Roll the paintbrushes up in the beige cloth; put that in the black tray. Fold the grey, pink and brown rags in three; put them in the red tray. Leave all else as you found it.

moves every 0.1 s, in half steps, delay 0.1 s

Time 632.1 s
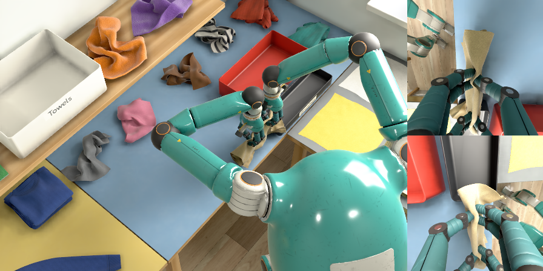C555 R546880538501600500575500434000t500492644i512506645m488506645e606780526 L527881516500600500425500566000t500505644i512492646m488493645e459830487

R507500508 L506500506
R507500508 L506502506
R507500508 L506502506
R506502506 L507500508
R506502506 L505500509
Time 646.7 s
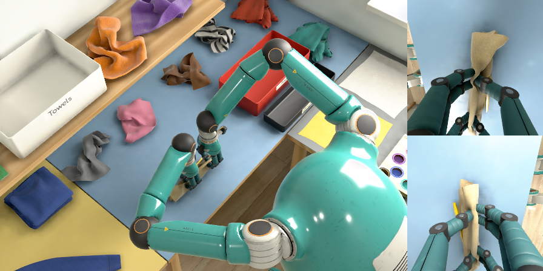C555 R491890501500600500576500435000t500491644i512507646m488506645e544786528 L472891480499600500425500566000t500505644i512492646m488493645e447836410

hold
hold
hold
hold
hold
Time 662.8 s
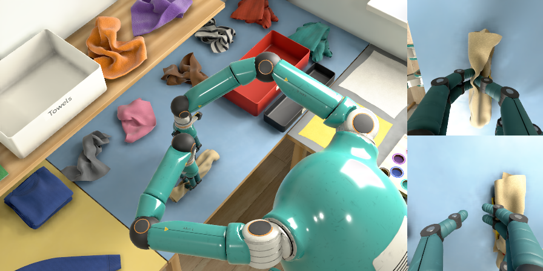C555 R471889516501600500578499437025t500478645i512520647m488521647e538800527 L472891480499600500425500566000t500505644i512492646m488493645e447836410

R500514500
R500516500
R500516500
R500514500
R500514500
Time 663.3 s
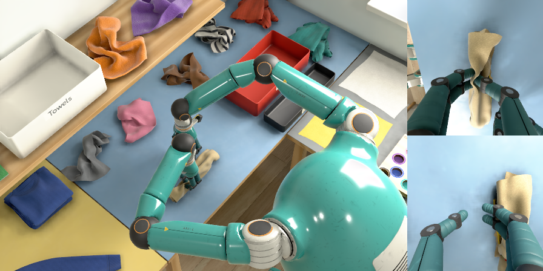C555 R471893516501600500578499437025t500478645i512520647m488521647e537802527 L472891480499600500425500566000t500505644i512492646m488493645e447836410

R500512500e499504498
R502508499e496502497
Re500500500
R500500500498500501500
hold
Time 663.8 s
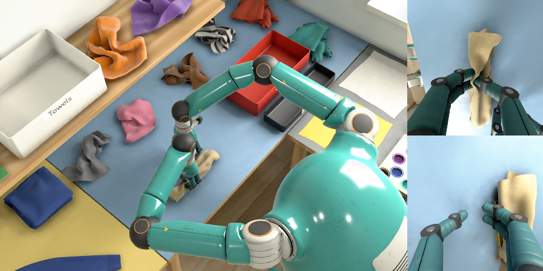C555 R471895515501600499578499437025t500478645i512520647m488521647e537803527 L472891480499600500425500566000t500505644i512492646m488493645e447837410

hold
hold
R501500497
R504500495
R506500494
R508500493
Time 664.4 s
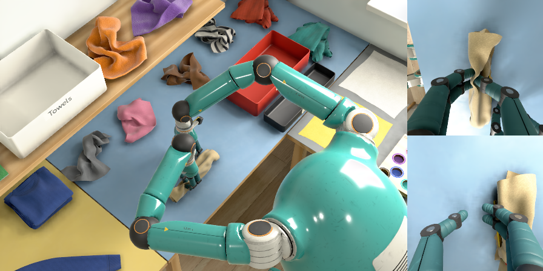C555 R472895515500600499578499437025t500478645i512520647m488521647e537803528 L472891480499600500425500566000t500505644i512492646m488493645e447837410

R510500492
R510498492
R508498493
R508500493
R510502492
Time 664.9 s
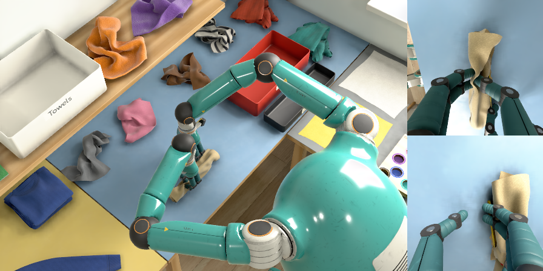C555 R474895513500600499578499437025t500478645i512520647m488521647e538801528 L472891480499600500425500566000t500505644i512492646m488493645e447837410

R510500492
R508500493
R510500492
R510500492502498499500
R508500493
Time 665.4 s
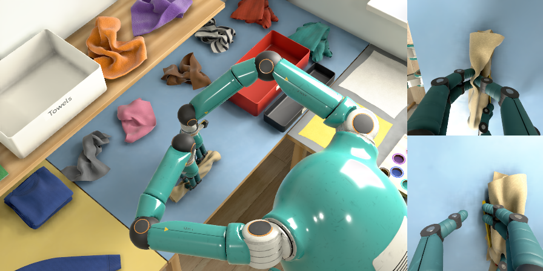C555 R477895511500600499578499437025t500478645i512520647m488521647e539799528 L472891480499600500425500566000t500505644i512492646m488493645e447837410

R509500491e499490494
R509500491e501492497
R509500491e501492497
R508500493
R508500493
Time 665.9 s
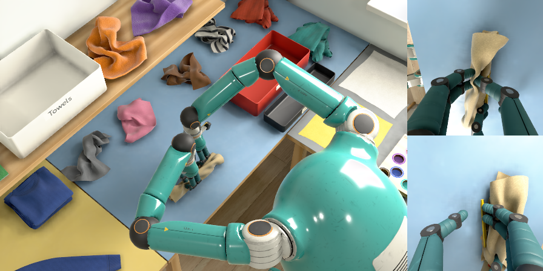C555 R479895509501600500578499438025t500478645i512520647m488521647e539797527 L472891480499600500425500566000t500505644i512492646m488493645e447837410

R510500492
R510500492
R508500493m500501500
R506500494
hold
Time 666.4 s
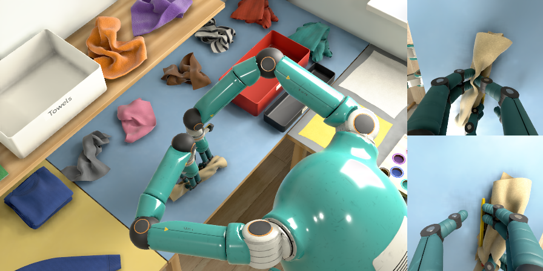C555 R481895507501600500578499438025t500478645i512520647m488521647e539795527 L472891480499600500425500566000t500505644i512492646m488493645e447837410

hold
hold
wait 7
Rm500502500
R502500499500502500500
R505500497500504500500
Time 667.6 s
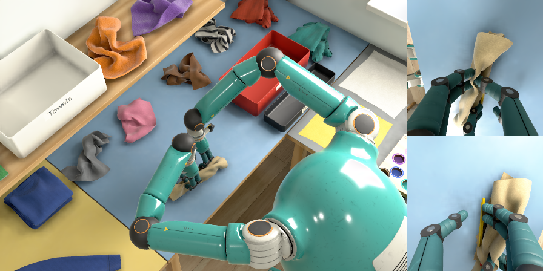C555 R481895507501600500578499438026t500478645i512520647m488521646e539795527 L472891480499600500425500566000t500505644i512492646m488493645e447837410

R508500498500506500500m500501500
R510500497500506500500
R509500495500508500500
R509500495500508500500
R511500494500508500500
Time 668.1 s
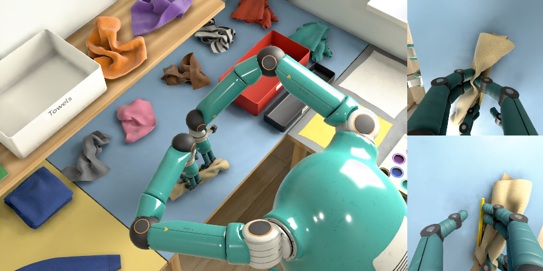C555 R483895506501600500574499433026t500478645i512520647m488521646e540793527 L472891480499600500425500566000t500505644i512492646m488493645e447837410

R511498496500506500500
R510500497500506500500
R505500497
hold
Rm500500501
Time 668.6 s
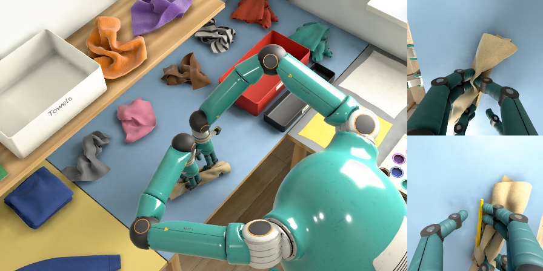C555 R486894504500600500571499429026t500478645i512520647m488521646e541792527 L472891480499600500425500566000t500505644i512492646m488493645e447837410

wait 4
Rm500501500
hold
hold
Rm500502500
R500500500500502500500
R502502499500504500500
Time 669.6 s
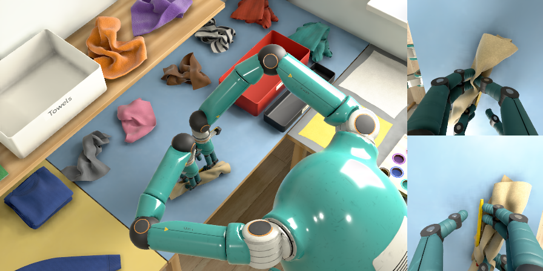C555 R486894504501600499570499429025t500478645i512520647m488521647e541792527 L472891480499600500425500566000t500505644i512492646m488493645e447837410

R502502499500506500500
R504504500500510500500
R504504500500512500500
R504504498500510500500
R502504499500508500500
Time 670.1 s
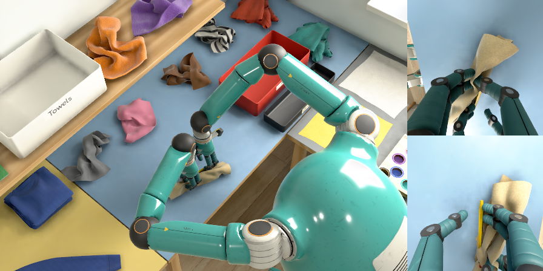C555 R487895504500600499564499423026t500478645i512520647m488521646e541791527 L472891480499600500425500566000t500505644i512492646m488493645e447837410

R502506499
R500508500
hold
R500500500
hold
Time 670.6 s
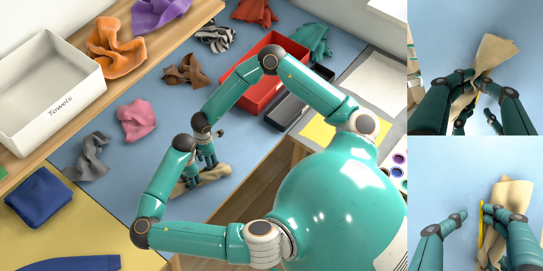C555 R487896504501600499563499422025t500478645i512520646m488521646e541791527 L472891480499600500425500566000t500505644i512492646m488493645e447837410

R500500500i500502500
hold
hold
hold
Ri500499500m500501501
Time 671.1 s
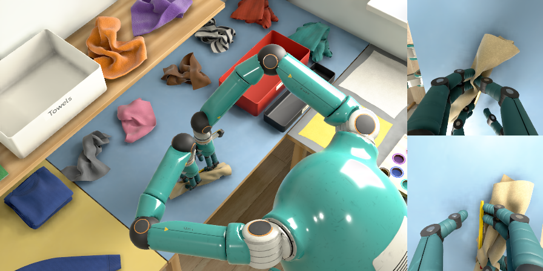C555 R487896504500600499563499422026t500478645i512522646m488521647e541791527 L472891480499600500425500566000t500505644i512492646m488493645e447837410

Ri500501500m500501500
R502500499t500503499i500498499m500497499
R503500496t500505499i500497500m500496499
R503500496t500506498i500496499m500496499
R504500495t500503500
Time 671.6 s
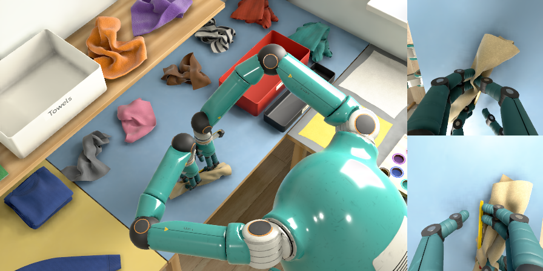C555 R487895504500600499563499422019t500482644i512519646m488518646e541791527 L472891480499600500425500566000t500505644i512492646m488493645e447837410

R504500495t500502501i500497501m500497501
R503500496
R503502496t500503501i500497501m500497501
R503502496t500501500i500498500m500500501
Rt500503499i500497499m500498499
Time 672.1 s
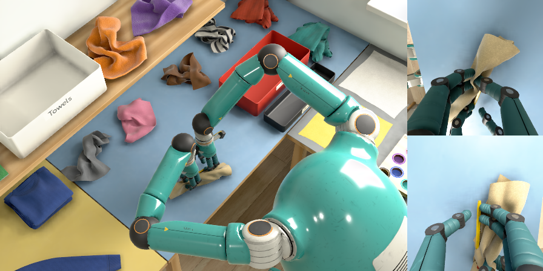C555 R488895503500600499563499422012t500485645i512515647m488513646e541790526 L472891480499600500425500566000t500505644i512492646m488493645e447837410

R502500499t500506498i500495499m500496499
Rt500506498
Ri500497499m500497499
Rt500499502i500499501m500500501
Rt500498501i500500501
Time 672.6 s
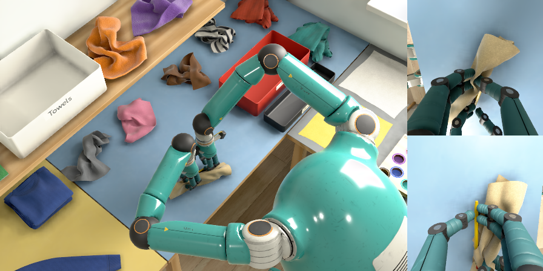C555 R488895502500600499563499422002t500491644i512511646m488510645e541790526 L472891480499600500425500566000t500505644i512492646m488493645e447837410

Rt500502499i500497499m500498499
Rt500501500i500499500m500499500
Rt500503499i500497499m500498499
Rt500503499i500497499m500498499
Rt500501502i500498501m500498501
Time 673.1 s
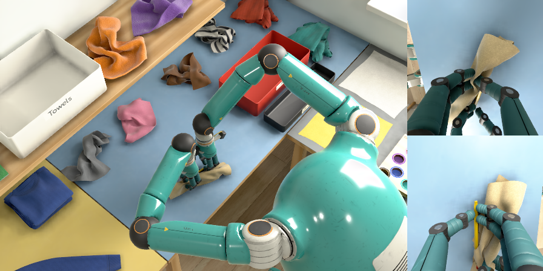C555 R488895502500600499563499422000t500493643i512508645m488508645e541790526 L472891480499600500425500566000t500505644i512492646m488493645e447837410

Rt500501502i500497501
Rt500501502i500497501m500498502
Rt500504500i500495500m500496500
Rt500505500i500500499m500495500
Rt500505500i500501500m500494500
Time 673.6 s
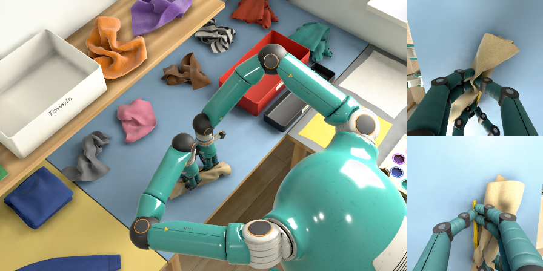C555 R488895502500600499563499422000t500495646i512506647m488505647e541790526 L472891480499600500425500566000t500505644i512492646m488493645e447837410

Rt500502499i500498499m500498499
Rt500505497i500493498m500495497
Rt500507496i500491498m500493497
hold
hold
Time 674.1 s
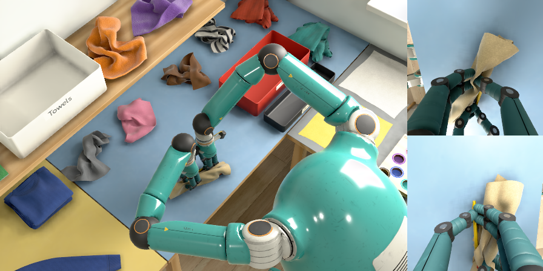C555 R488895502500600499563499422000t500496646i512505647m488505647e541790526 L472891480499600500425500566000t500505644i512492646m488493645e447837410

Ri500493497
hold
hold
hold
hold
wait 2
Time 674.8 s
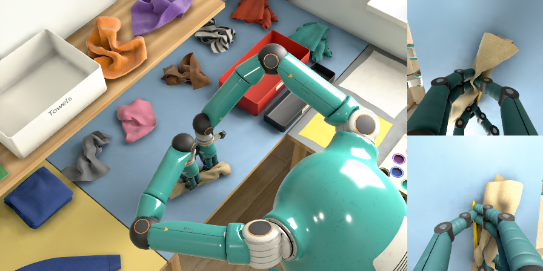C555 R488895502500600499563499422000t500495646i512505647m488504647e541790526 L472891480499600500425500566000t500505644i512492646m488493645e447837410

hold
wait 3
R502502504
R507504508
R509504509
R512504509502500499500
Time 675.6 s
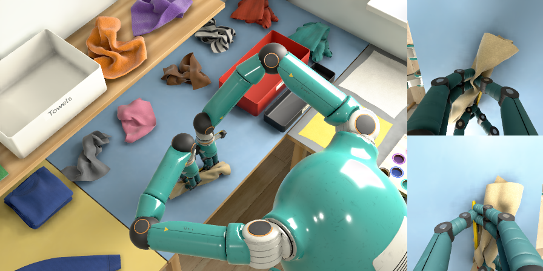C555 R489895503500600499563499422000t500495646i512504647m488504647e542790527 L472891480499600500425500566000t500505644i512492646m488493645e447837410

R511504508
R509502509
R509502509
R509502509
R509502509
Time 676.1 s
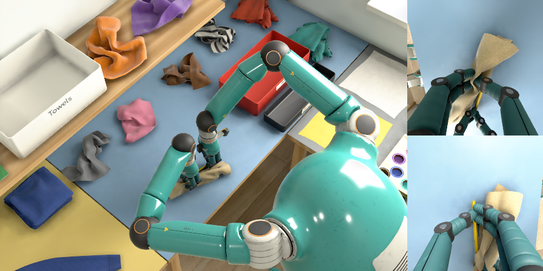C555 R492895505500600500563500422000t500495646i512504647m488504647e543789529 L472891480499600500425500566000t500505644i512492646m488493645e447837410

R509502509
R509502509
R509502509
R509502509
R509502509
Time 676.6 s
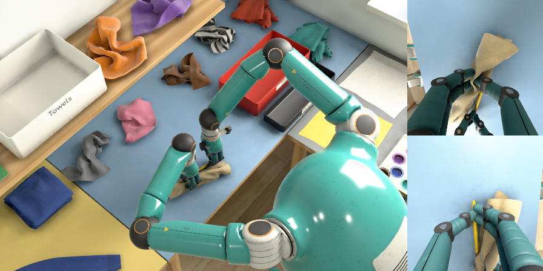C555 R494895507500600500563500422000t500495646i512504647m488504647e545788530 L472891480499600500425500566000t500505644i512492646m488493645e447837410

R509502509
R509502509
hold
R503502501
hold
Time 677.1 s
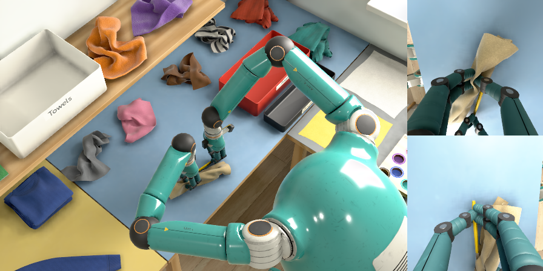C555 R496895509500600500563500422000t500495646i512504647m488504647e546787531 L472891480499600500425500566000t500505644i512492646m488493645e447837410

hold
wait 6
R504502503
R507504505
R510504510
R514504513
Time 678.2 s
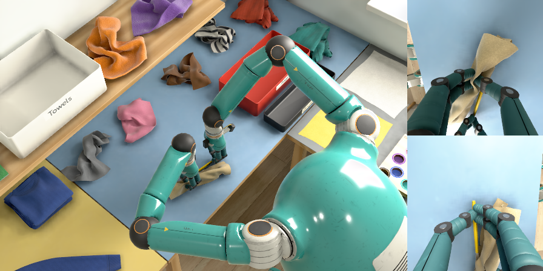C555 R497895510500600500563500422000t500495646i512504647m488504647e547787532 L472891480499600500425500566000t500505644i512492646m488493645e447837410

R515504515
R518504515e514504517
R518504515e517508523
R517504514e516508521
R515504515
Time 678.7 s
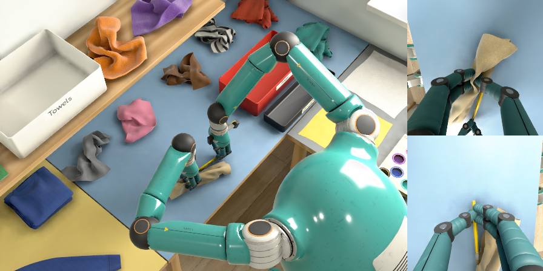C555 R501895514500600500563500422000t500495646i512504647m488504647e551787537 L472891480499600500425500566000t500505644i512492646m488493645e447837410

R515504515500498500500
R514504517
R514504517500498500500
R512504518500496500500
R512504518
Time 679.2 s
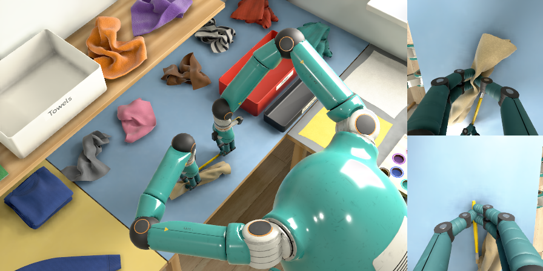C555 R504895518500600499565500424000t500495646i512504647m488504647e555787540 L472891480499600500425500566000t500505644i512492646m488493645e447837410

R512504518501496497500
R512504518
R511504519500496500500
R512504518500496500500e517510518
R512504518500496500500e518514520
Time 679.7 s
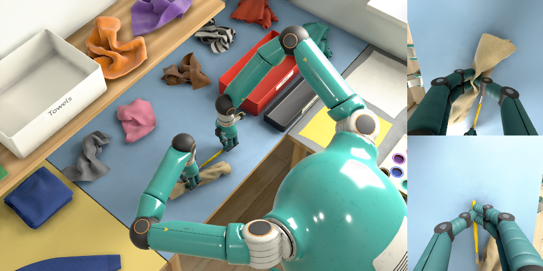C555 R507895522500600500567500426000t500495646i512504647m488504647e559788543 L472891480499600500425500566000t500505644i512492646m488493645e447836410

R512504518e517514518
R512504518500496500500e518508515
R512504518e516504512
R512504518499496498500e512504509
R511504517e512504509
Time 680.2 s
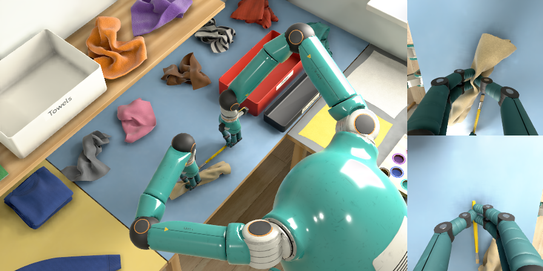C555 R510895527500600499570499428000t500495646i512504647m488504647e564789547 L472891480499600500425500566000t500505644i512492646m488493645e447837410

R511504519502496499500e512504509
R511504519
R512504518500496500500
R512504518
R512504518500496500500
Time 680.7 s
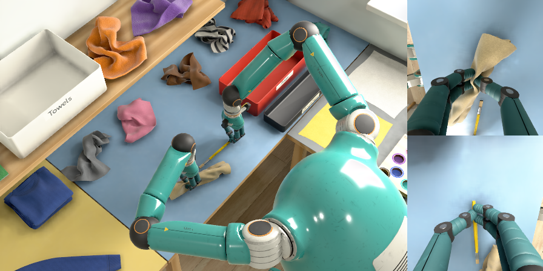C555 R513895531500600499572500430000t500495646i512504647m488504647e568790550 L472891480499600500425500566000t500505644i512492646m488493645e447836410

R511504517e519512515
R509504516500498500500e518518515
R507504512499498498500e513512511
Re506508506
hold
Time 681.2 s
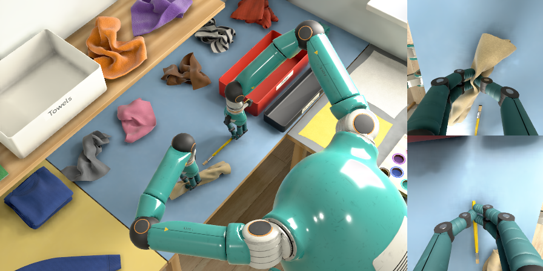C555 R515895534500600499573499432000t500495646i512504647m488504647e571792553 L472891480499600500425500566000t500505644i512492646m488493645e447837410

hold
hold
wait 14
R503498501m500494497
R506494499t500505498i500496498m500496498
R506486494501498502500t500496499i500504499m500504499
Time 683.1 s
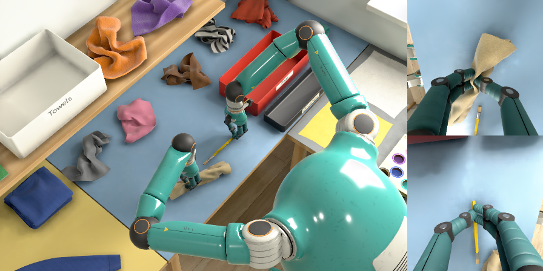C555 R516895534501600499573499432000t500495646i512504647m488504647e572792553 L472891480499600500425500566000t500505644i512492646m488493645e447837410

R508480493t500497499i500503499m500503499
R508478493503500501500t500489500i500511500m500511500
R510478492t500495500i500504500m500504500
R506482494t500490500i500510500m500510500
R504488495i500507500
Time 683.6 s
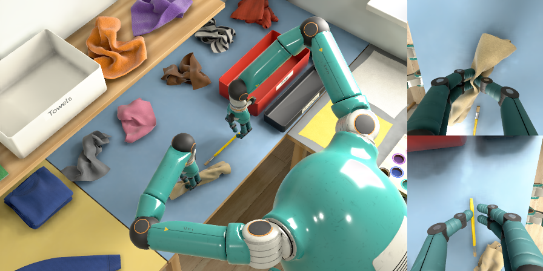C555 R518890532500600501574501432009t500486645i512512646m488512646e575788552 L472891480499600500425500566000t500505644i512492646m488493645e447837410

hold
hold
R500500500
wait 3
Rt500493503i500507503m500507503
Rt500476506i500524505m500524505
Rt500458504i500540503m500540503
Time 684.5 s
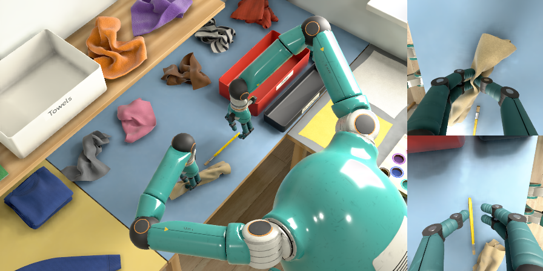C555 R518889532500600501573500432028t500477647i512522648m488522648e576788552 L472891480499600500425500566000t500505644i512492646m488493645e447837410

Rt500454497i500542498m500543498
Rt500469495i500532495m500532495
Rt500482495i500520496m500520496
Rt500492498
Ri500504499m500504499
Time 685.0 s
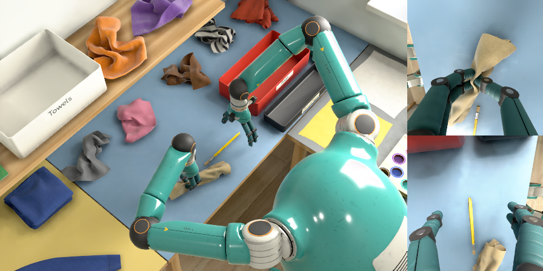C555 R518889532500600501573500432126t500427646i512572647m488572647e576788552 L472891480499600500425500566000t500505644i512492646m488493645e447837410

hold
Rt500501500
Rt500501500
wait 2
L499500503500504500500
L497500506500510500500
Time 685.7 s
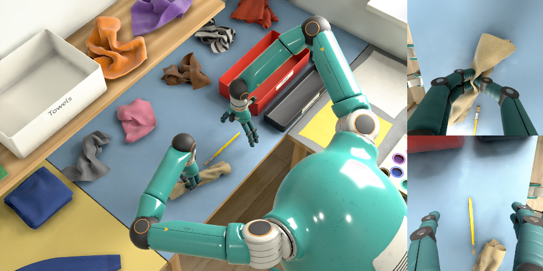C555 R518889532500600501573500432126t500425646i512574647m488574647e576788552 L472891480499600500425500567000t500505644i512492646m488493645e447837410

L495500507500516500500
L494502510500520500500
L495502512500520500500
L495502512500520500500
L494500510500518500500
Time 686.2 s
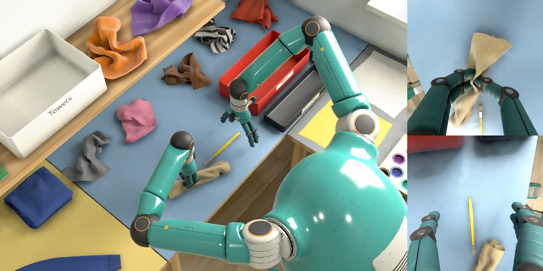C555 R518889532500600501573500432126t500425646i512574647m488574647e576788552 L471892483500600500438500578000t500505644i512492646m488493645e448836412

L497500506500512500500
L499500503500506500500
hold
hold
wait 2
Lt500495498i500506498m500505499
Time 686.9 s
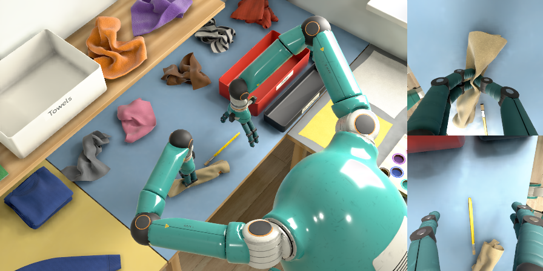C555 R518889532500600501573500432126t500425646i512574647m488574647e576788552 L470892483500600500443500582000t500505644i512492646m488493645e448836412

Lt500503500i500500499m500499500
Lt500507502i500496501m500496502
L497500499t500508502m500495501
Li500496501
L500500500t500505500i500496500m500495500
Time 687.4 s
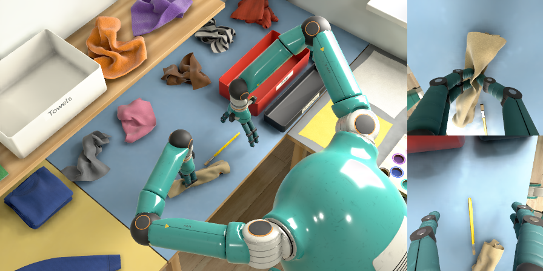C555 R518889532500600501573500432126t500425646i512574647m488574647e576788552 L470892483500600500443500582007t500513645i512488647m488488647e448836412

Li500496500
hold
Lt500501500
Lt500504500i500497500m500497500
Li500497500m500497500
hold
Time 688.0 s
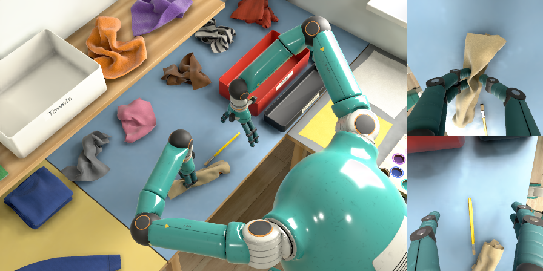C555 R518889532500600501573500432126t500425646i512574647m488574647e576788552 L470892483500600500443500582017t500518645i512484647m488484646e448836412

hold
Lt500503500i500496500m500496500
Li500497500
hold
Lm500499500
